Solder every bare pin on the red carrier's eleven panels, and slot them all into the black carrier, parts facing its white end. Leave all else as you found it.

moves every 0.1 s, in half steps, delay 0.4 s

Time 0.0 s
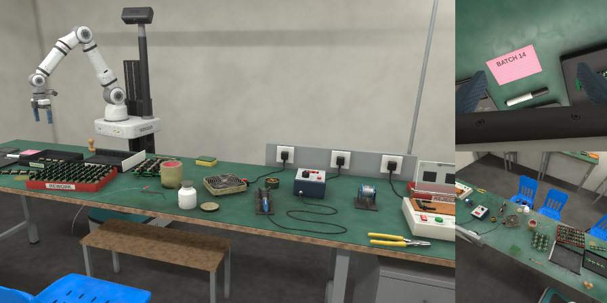C518 R240604706501600501587500451110e288483755

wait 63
B500500502
B500500506
B501500513
B501500522
B501500531
R502500501 B502501539
R502500499 B502501547
B503502556
B503502564
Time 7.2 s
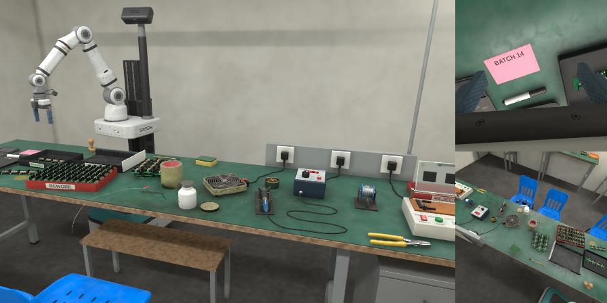C518 R242604704501600501588500452110e289483755

B503503570
R501500498 B503504577
B504505582
B504506588
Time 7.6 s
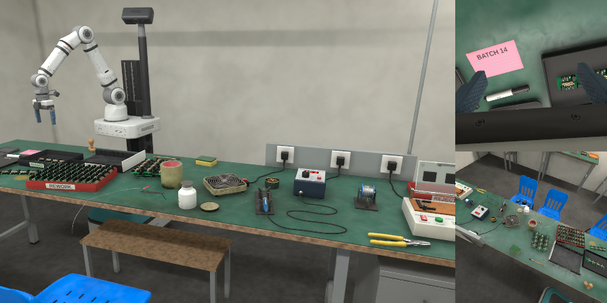C518 R250604697501600501592500460110e292483751

B504507593
B504508599
R501498502 B506511598
B506512599
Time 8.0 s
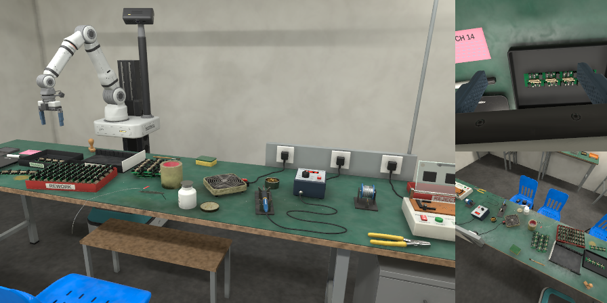C518 R265604686500600501597500475110e298483746

B503510602
R496498505 B505514603
B507519599
B505517604
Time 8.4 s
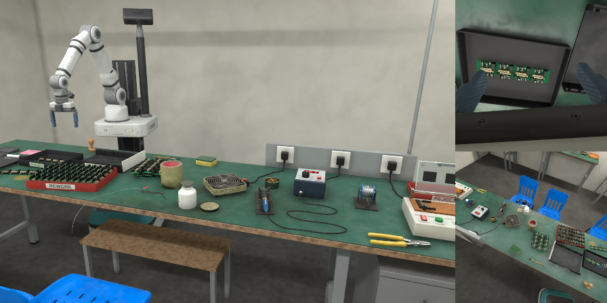C518 R290604674500600501600500497110e308483740

B506518605
B509524598
B508521595
B506520597
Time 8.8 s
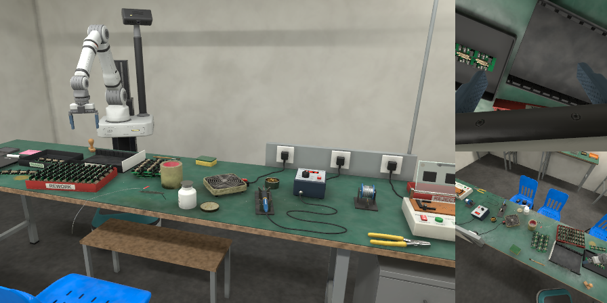C518 R320604667500600501598500522110e321483736

B511527584
B510526580
B506522578
B508527572
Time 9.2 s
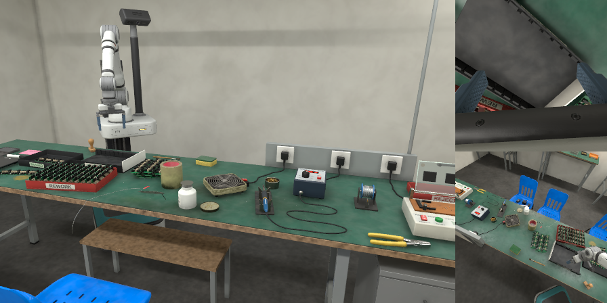C518 R354605669499600501587500549110e335483736

R510504501 B506529572
B503527575
B504531572
B503534564
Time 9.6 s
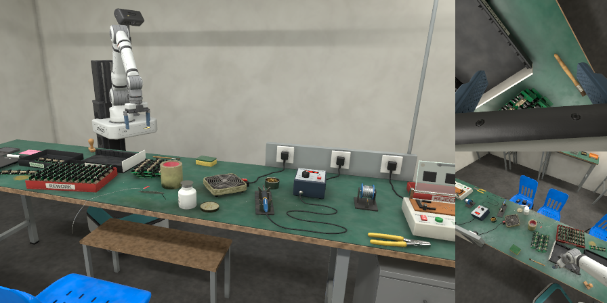C518 R383604678500600501572499570110e350483738

B500532565
B501535563
B502538553
R506502502 B499536547
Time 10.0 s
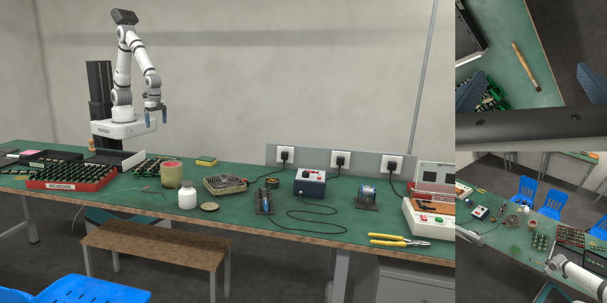C518 R407604691500600501556500583110e361483742

B499538543
B500541531
B498540530
B498541526
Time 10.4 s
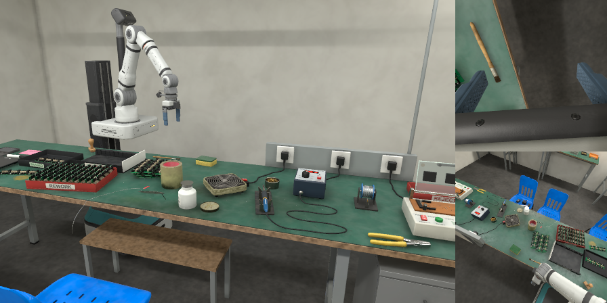C518 R425605705499600500540500592110e369483747

B498542521
B498543519
R499500498 B498543515
hold
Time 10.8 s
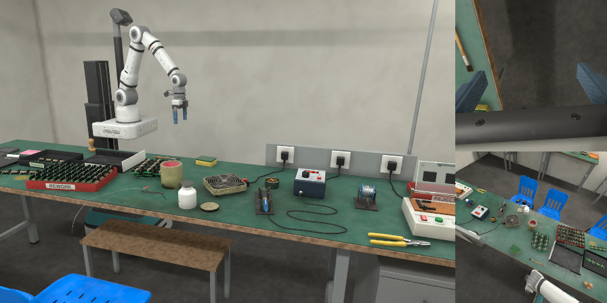C518 R433604715499600500529500596110e374483750

hold
hold
hold
hold
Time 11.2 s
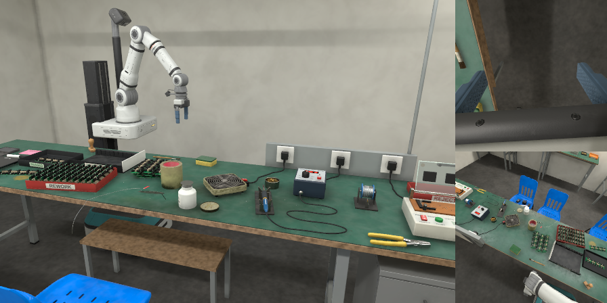C518 R434604717499600501527500596110e375483751

hold
hold
hold
hold
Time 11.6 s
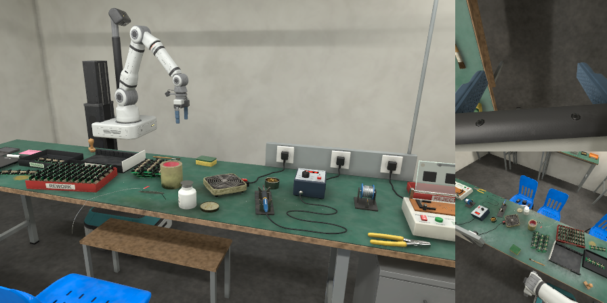C518 R434604718499600501526500597110e374483752

B500500500
hold
hold
hold
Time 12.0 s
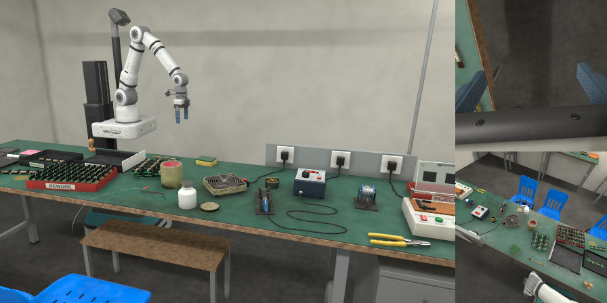C518 R434604718499600500526500597110e374483752

R479496480499500496500
R455490459497500489500
R437484443494500484500
R428484437495500482500
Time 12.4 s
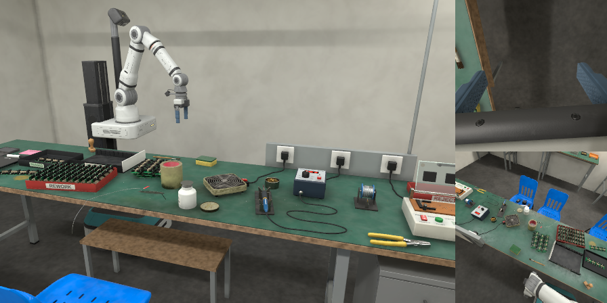C518 R434604719499600500525500597110e374483752

R425484432495502482500
R422484431493502481500
R424484431493500481500
R423482433493500481500
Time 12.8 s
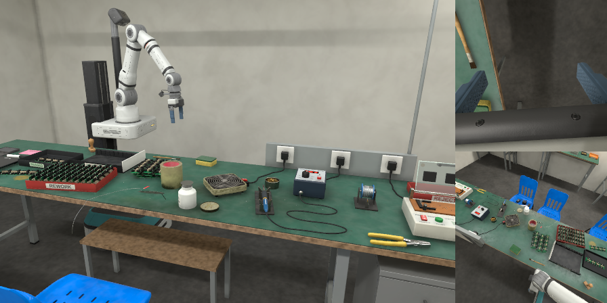C518 R427602711506600499525500597110e367481752

R424482431495500482500
R424484431495500482500
R424484431493500481500
R425484434493500481500
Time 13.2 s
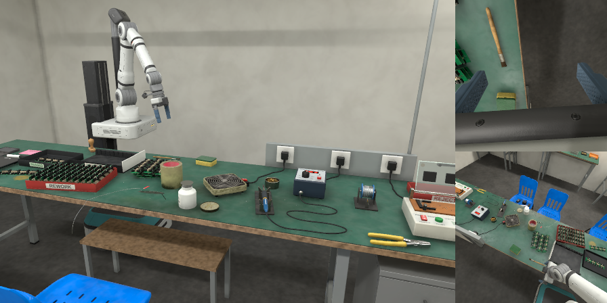C518 R411599697521598495526499597110e355478752

R425482434492500483500
R423484433494500484500
R423482433495500482500
R423482433495500482500
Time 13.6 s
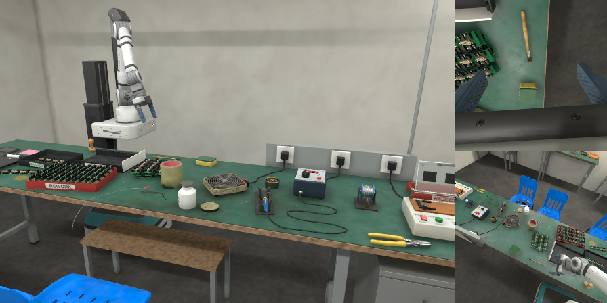C518 R395595682535593491526499597110e348478750

R425482434495500482500
R425484434495502482500
R425484434493502481500
R425482434493500481500
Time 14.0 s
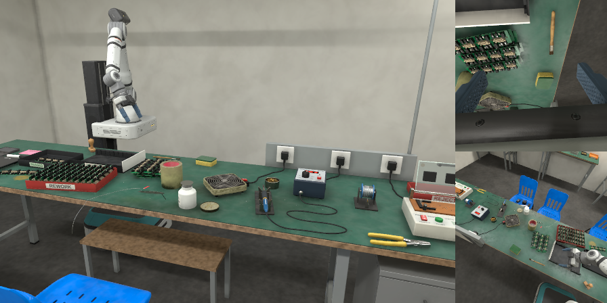C518 R379591667548587488526500597110e343479744

R423482433495500482500
R426482436495500482500
R438484446494500484500
R453488458495500486500
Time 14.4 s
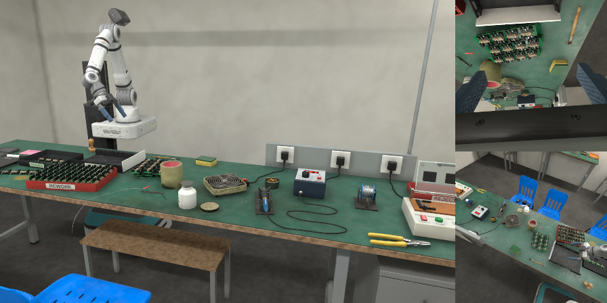C518 R363588653560579484526500596110e335482734

R475494477
hold
hold
hold
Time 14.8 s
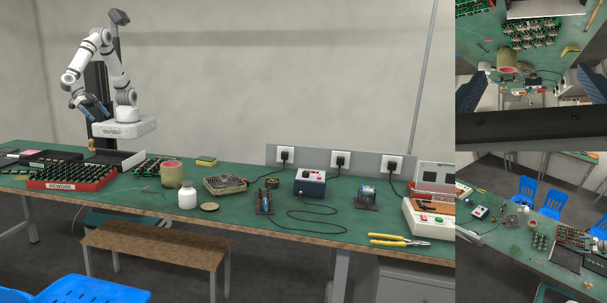C518 R348584639570569481526500597110e326488723

hold
R500500500
hold
hold
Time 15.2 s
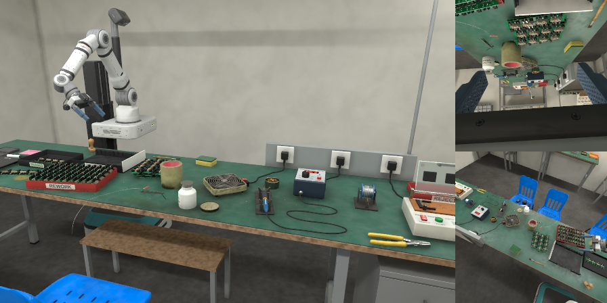C518 R345583636572567481526500597110e324490721

hold
hold
hold
hold
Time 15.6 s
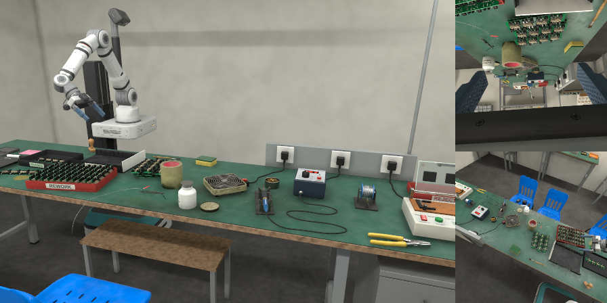C518 R345583636572567481526500597110e324490721

hold
hold
hold
hold
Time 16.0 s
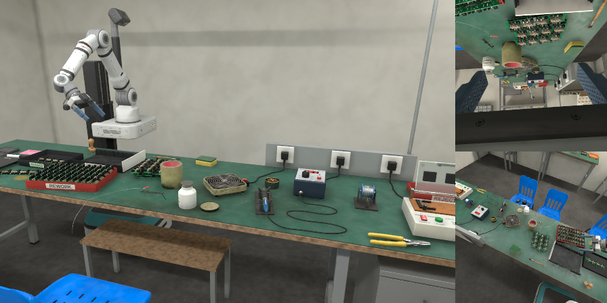C518 R345583636572567481526500597110e324490721

hold
hold
hold
hold
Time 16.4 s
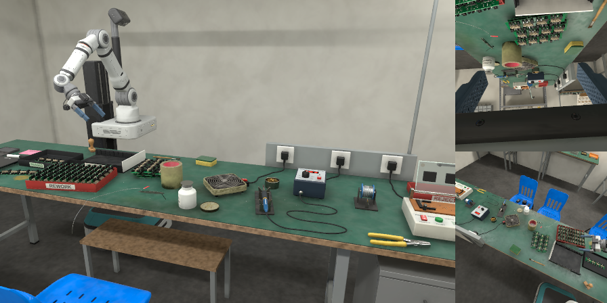C518 R345583636572567481526500597110e324490721

hold
hold
hold
hold
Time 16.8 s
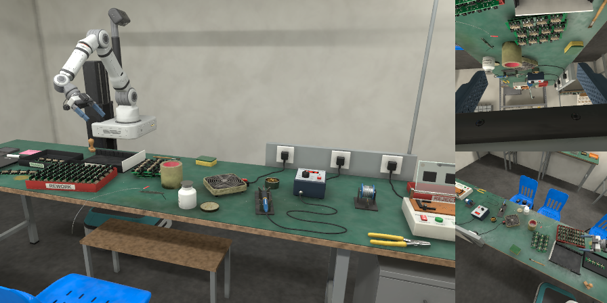C518 R345583636572567481526500597110e324490721

hold
hold
hold
hold
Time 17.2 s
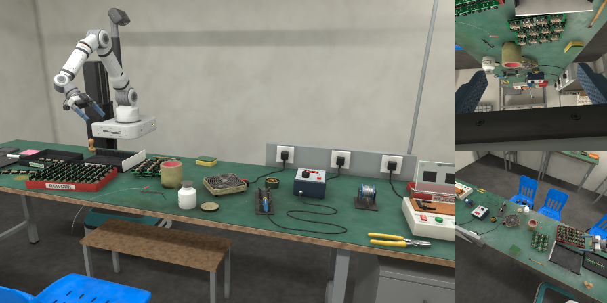C518 R345583636572567481526500597110e324490721

hold
hold
hold
hold
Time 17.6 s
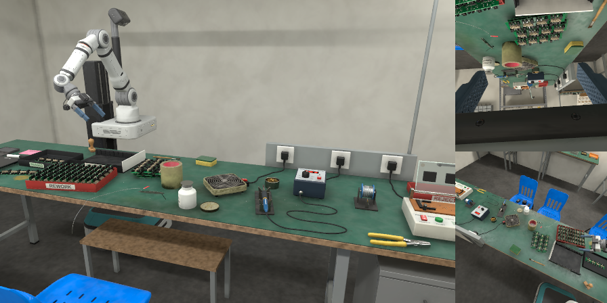C518 R345583636572567481526500597110e324490721

hold
hold
hold
hold
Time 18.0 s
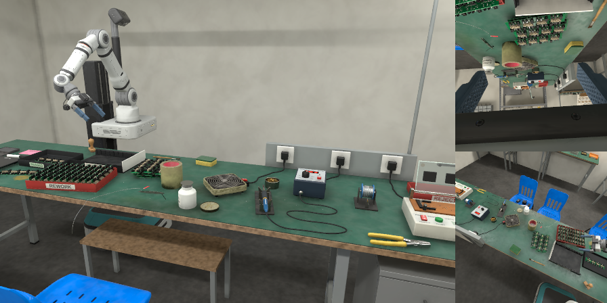C518 R345583636572567481526500597110e324490721

hold
hold
hold
hold
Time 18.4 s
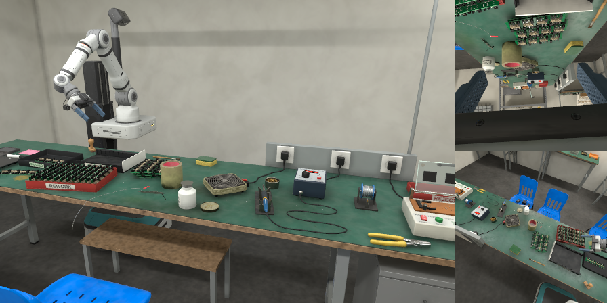C518 R345583636572567481526500597110e324490721

R481516486499500502460
R460532470498500501460
R444548455497498503460
R437554449496498505460
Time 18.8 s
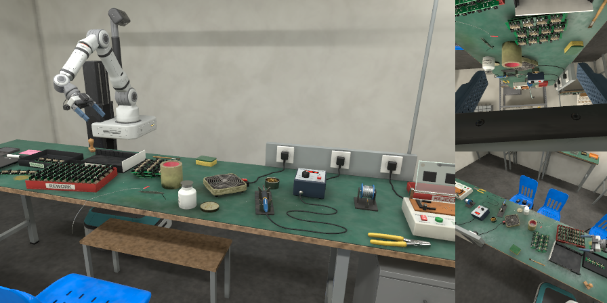C518 R345583636572567481526500597110e324490721

R434558446495498505460
R432560446495498503460
R432558446495498503460
R434558446495498505460
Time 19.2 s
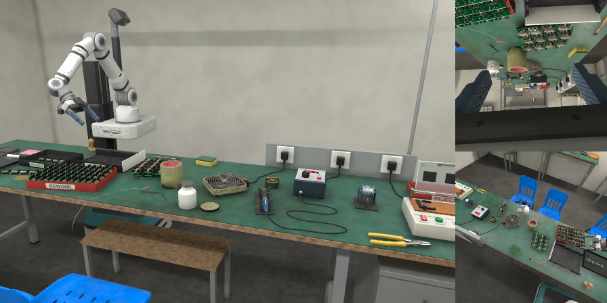C518 R338589631571568480525502597095e320495714

R433558448496498505461
R433558448497500503500
R434556446497500503500
R434556446497500503500
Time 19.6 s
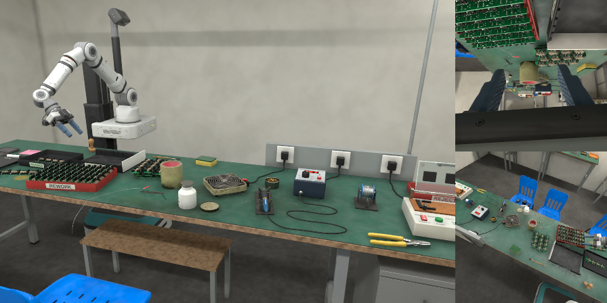C518 R323601619570569480523505597059e311508702

R434556446498500501500
R435556449498500501500
R446548456498500501500
R460534466
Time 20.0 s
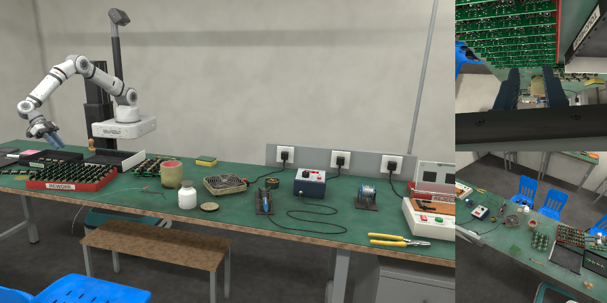C518 R309614608568570479521508597023e303525693

R478518482
hold
R501498498
hold
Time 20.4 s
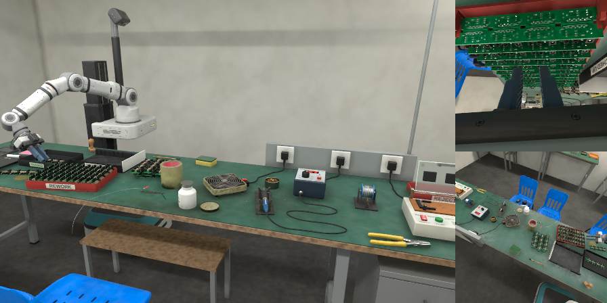C518 R296625597568571479520510597020e295548686

hold
R500500500
hold
hold
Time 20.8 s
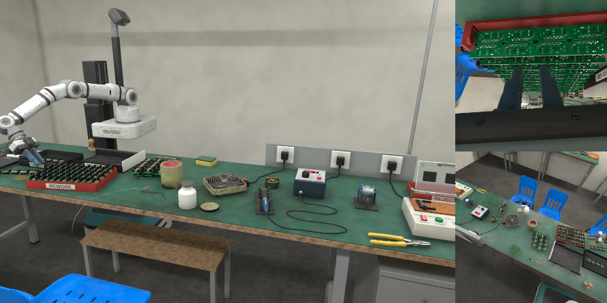C518 R293628594568571478521510597020e294554685

hold
hold
hold
hold
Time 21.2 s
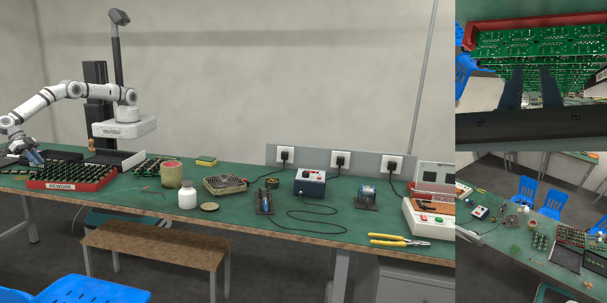C518 R293628594568570478521510597020e294554685

hold
hold
hold
hold
